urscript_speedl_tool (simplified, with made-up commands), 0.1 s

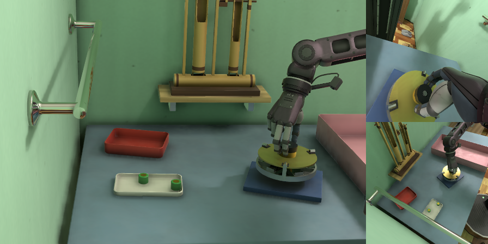R 255 475 1123, 8 99 12, -57 14 -81, 46, tips 13 10 105, 20 69 106, 5 68 105, -9 34 55, -18 33 48. Base. Camera 1373, 1 36 93, 100 -4 0

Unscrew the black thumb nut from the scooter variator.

speedl(in_tool([0.000, 0.000, 0.000, -0.02, 0.30, 2.10]), a=5)
rq_move(111)
set_thumb([0.000, 0.000, 0.000])
set_index([0.000, 0.000, 0.000])
set_middle([0.000, 0.000, 0.000])
set_ring([0.000, 0.000, 0.000])
set_little([-0.002, -0.001, 0.010])
set_base([0.000, 0.000, 0.00])
